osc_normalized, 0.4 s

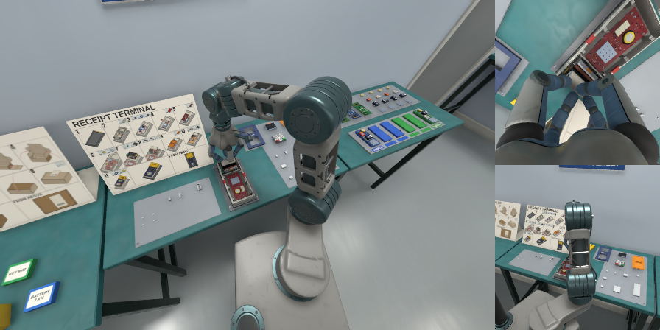R 465 214 88, 0 0 -100, -33 94 0, 36, tips 0 -28 157, 10 0 151, 0 28 158, -11 0 151. Base. Camera 13 159 636, 59 -4 -81, -6 -100 0

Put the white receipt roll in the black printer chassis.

[0.002, -0.003, -0.012, 0.000, 0.000, 0.000, 0.73, 0.000, 0.000, 0.000, 0.000, 0.000, 0.000, 0.000, 0.000, 0.000, 0.000, 0.000, 0.000, 0.000, 0.000, 0.000]
